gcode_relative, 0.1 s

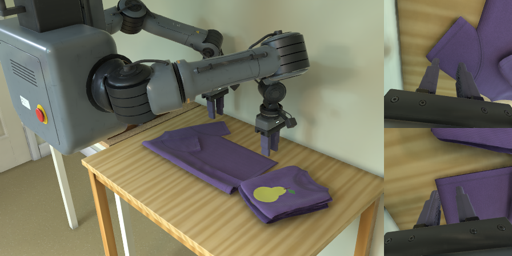R 540 -219 59, 0 0 -100, -100 -1 0, 30. L 609 92 59, 1 0 -100, -100 0 -1, 32. Base. Camera -401 -935 777, 57 67 -47, 74 -67 -5

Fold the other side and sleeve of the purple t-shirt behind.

M100 (base) 0.7 0.0 0.0
